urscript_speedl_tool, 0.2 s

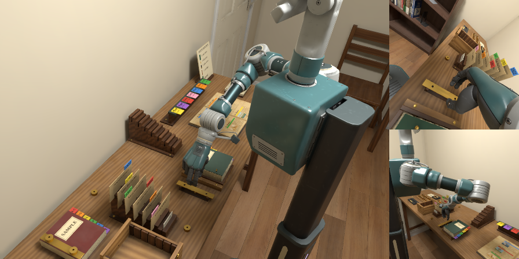R 89 884 876, -1 100 0, -47 0 -88, 33, tips 15 23 124, 24 70 126, 6 71 125, -10 40 66, -22 40 59. Base. Camera 955, 6 60 80, 100 -9 0

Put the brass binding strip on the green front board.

speedl(in_tool([0.003, 0.008, 0.059, 0.03, 0.02, -0.10]), a=5)
rq_move(168)
set_thumb([0.000, 0.000, 0.000])
set_index([0.000, 0.000, 0.000])
set_middle([0.000, 0.000, 0.000])
set_ring([0.000, 0.000, 0.000])
set_little([0.000, 0.000, 0.000])
set_base([0.000, 0.000, 0.00])
